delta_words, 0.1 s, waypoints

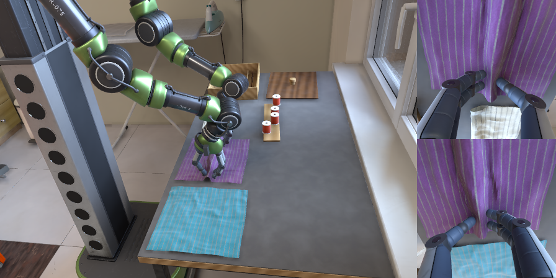R -64 712 873, 0 100 0, 98 0 -19, 18, tips 0 -28 145, 12 8 147, -12 7 146. L -29 711 1053, 1 100 0, -98 1 19, 19, tips 0 26 146, 12 -9 147, -12 -10 147. Base. Camera 729, -6 55 83, 99 11 0

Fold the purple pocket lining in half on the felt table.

R left 2 down 4 tipaway 0 close 2t500498500i500500499m500496500 L left 4 down 3 away 1 tipaway 0 close 6t500496499i500504498m500504498 B500500500
